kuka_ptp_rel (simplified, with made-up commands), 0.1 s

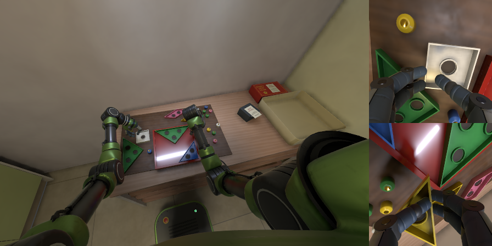R joints -7 14 97 -30 -113 -47, 600 -215 121, 45 2 -89, 58 75 31, 0, tips 0 -7 144, 12 7 146, -12 7 146. L joints 4 34 58 40 -94 89, 670 192 77, 0 -1 -100, 2 -100 1, 12, tips 0 15 145, 12 -14 146, -12 -13 146. Torso joints 671. Base. Camera 108 -18 868, 58 -15 -80, -25 -97 0

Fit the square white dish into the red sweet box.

R: PTP_REL {A1 0.29, A2 1.02, A3 -1.42, A4 4.27, A5 -0.16, A6 7.46}
L: PTP_REL {A1 -0.02, A2 0.10, A3 -0.29, A4 0.00, A5 0.16, A6 -0.10}
L: GRIP(11.8)
